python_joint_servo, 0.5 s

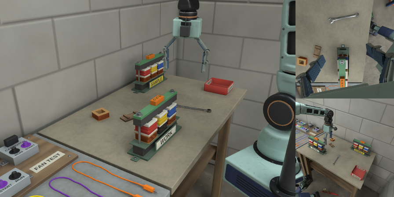R joints -5 1 3 103 0 75 59, 416 54 220, 1 0 -100, -78 -63 -1, 125. Torso joints 221. Base. Camera -319 717 530, 76 -51 -40, -56 -83 0
arm.servo_j([-0.088, 0.020, 0.053, 1.806, -0.002, 1.310, 1.030])
arm.gripper.move(0.125)
torso.move(0.221)
base.move(0.000, 0.000, 0.000)

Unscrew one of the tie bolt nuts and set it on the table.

arm.servo_j([-0.185, 0.037, 0.125, 1.756, -0.005, 1.341, 1.922])
arm.gripper.move(0.051)
